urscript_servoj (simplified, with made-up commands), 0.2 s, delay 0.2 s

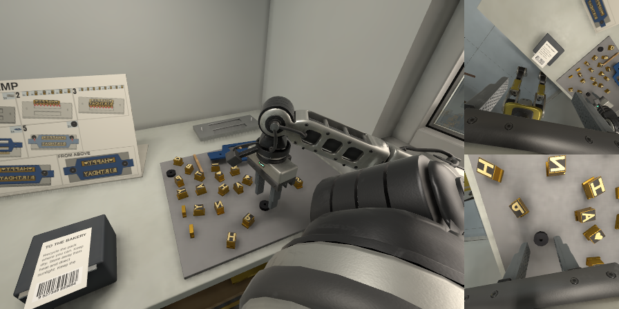R joints -44 59 51 136 -103 108 136, 228 -406 906, 0 0 -100, 91 -42 0, 42. L joints 150 -12 -130 44 -16 106 -135, 402 -42 1276, 0 0 -100, 0 -100 0, 110. Torso joints 388. Base. Head -55 35. Camera 91 -72 1278, 47 -67 -58, -82 -58 0
right: servoj([-0.7639, 1.0330, 0.8963, 2.3714, -1.8018, 1.8782, 2.3665])
right: rq_move(157)
left: servoj([2.6195, -0.2129, -2.2736, 0.7730, -0.2765, 1.8577, -2.3646])
left: rq_move(0)
set_torso([0.388])
set_base([0.000, 0.000, 0.0000])
set_head([-0.9533, 0.6149])

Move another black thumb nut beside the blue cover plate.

right: servoj([-0.7858, 1.0087, 0.8353, 2.3640, -1.8690, 1.8213, 2.3475])
left: servoj([2.6198, -0.2127, -2.2736, 0.7739, -0.2764, 1.8572, -2.3645])
set_base([0.000, 0.000, 0.0002])
